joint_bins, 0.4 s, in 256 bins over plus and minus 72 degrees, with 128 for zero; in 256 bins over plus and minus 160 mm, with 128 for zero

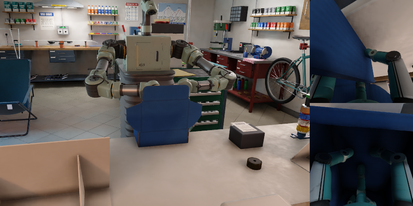R joints 66 21 -81 95 103 -111 -45, 480 -62 867, 1 0 -100, -89 46 0, 40, tips 0 -28 146, 24 14 146, -25 14 146. L joints 64 34 -87 117 70 -95 28, 493 93 880, 42 -12 -90, -5 99 -16, 5, tips 0 14 143, 6 -6 140, -5 -7 142. Torso joints 424. Base. Camera 1543 -328 1393, -92 24 -30, 24 97 2

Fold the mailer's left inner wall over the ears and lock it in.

128 128 128 128 128 128 128 53 128 133 126 119 122 125 136 120 125 126 122 122 130 118 109 146 0 128 134 131 135 124 132 122 124 133 128 128 128 128
